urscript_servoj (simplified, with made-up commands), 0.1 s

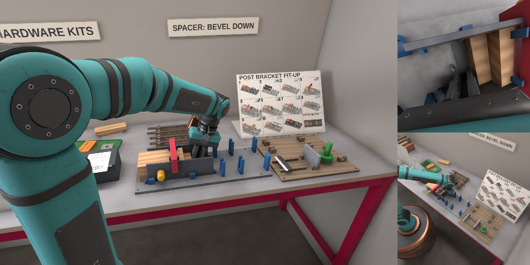R joints -14 -4 119 14 77 -44, 512 168 19, -25 18 -95, -76 57 30, 16. Camera 40 -315 510, 62 62 -49, 70 -72 -2
servoj([-0.2490, -0.0697, 2.0799, 0.2426, 1.3374, -0.7602])
rq_move(219)

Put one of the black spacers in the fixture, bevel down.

servoj([-0.2513, -0.0692, 2.0805, 0.2426, 1.3416, -0.7646])
rq_move(220)
